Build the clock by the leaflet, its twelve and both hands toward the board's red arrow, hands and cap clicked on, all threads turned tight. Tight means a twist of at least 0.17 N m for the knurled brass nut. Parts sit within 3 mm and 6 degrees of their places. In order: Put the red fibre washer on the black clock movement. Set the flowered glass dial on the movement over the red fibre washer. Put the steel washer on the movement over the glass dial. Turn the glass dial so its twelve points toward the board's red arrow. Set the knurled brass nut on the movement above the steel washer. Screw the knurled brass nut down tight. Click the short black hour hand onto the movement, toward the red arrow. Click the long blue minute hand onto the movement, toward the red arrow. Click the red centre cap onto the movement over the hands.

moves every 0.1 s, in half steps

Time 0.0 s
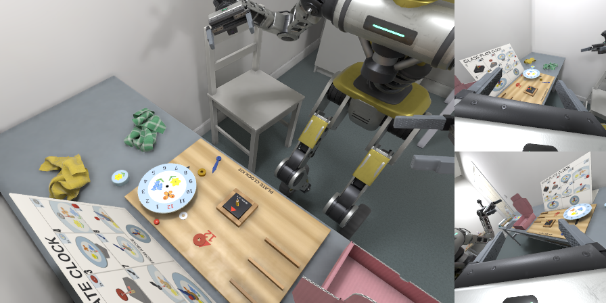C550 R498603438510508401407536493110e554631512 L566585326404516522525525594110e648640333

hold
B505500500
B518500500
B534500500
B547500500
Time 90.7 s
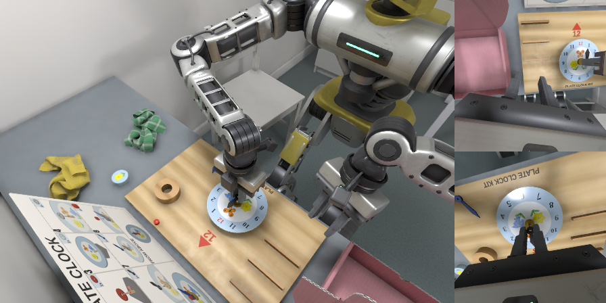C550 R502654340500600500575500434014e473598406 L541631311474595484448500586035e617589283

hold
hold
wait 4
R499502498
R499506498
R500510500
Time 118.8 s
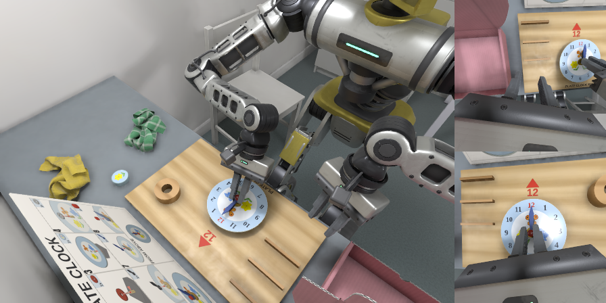C550 R500655339477589461414500551012e478621421 L541631311474595484448500586035e617589283

hold
hold
hold
R499500502
R496484505
R490468512502500499500
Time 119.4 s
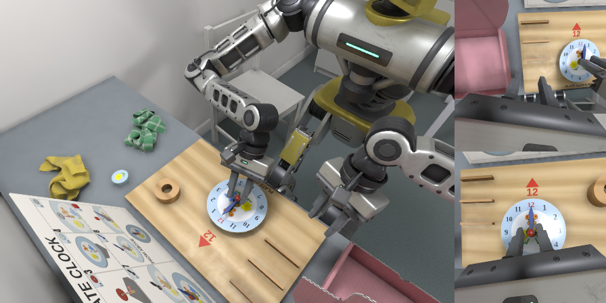C550 R500654339477589461414500551026e477620422 L541631311474595484448500586035e617589283

R474456532507500498500
R457452552511500497500
R441458570514502496500
R435470577516502494500
R442484568514500496500
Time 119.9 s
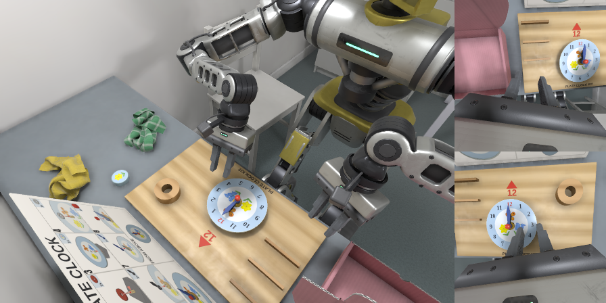C550 R490644351479593469414498551026e471612433 L541631311474595484448500586035e617589283

R455496553509500497500
R476502530
R493502510
R500500500
hold
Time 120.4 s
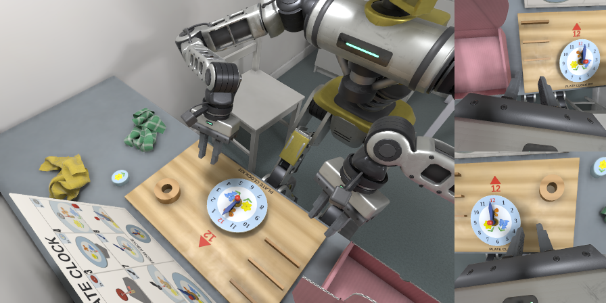C550 R482642361481595474414497551026e470609441 L541631311474595484448500586035e617589283

hold
hold
hold
hold
hold
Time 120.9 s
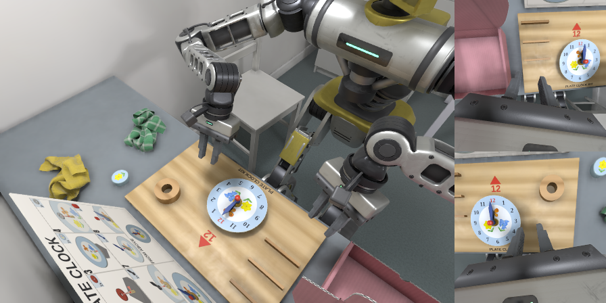C550 R482642361481595474414497551026e470609441 L541631311474595484448500586035e617589283

done
